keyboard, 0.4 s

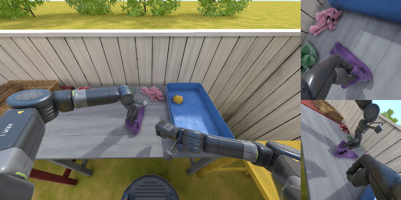R 46 525 256, -16 97 19, -62 -24 75, 0, tips 14 40 123, 21 49 125, 5 49 124, -13 51 122, -28 53 109. L -112 550 354, -19 87 -46, -34 -50 -80, 3, tips 15 -37 126, 21 -55 126, 4 -54 127, -13 -48 122, -28 -49 109. Base. Head 0 43. Camera 1386, 0 71 70, 100 0 0

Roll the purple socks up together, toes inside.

L> d9 f9 w19 k5 q8 j2 x3
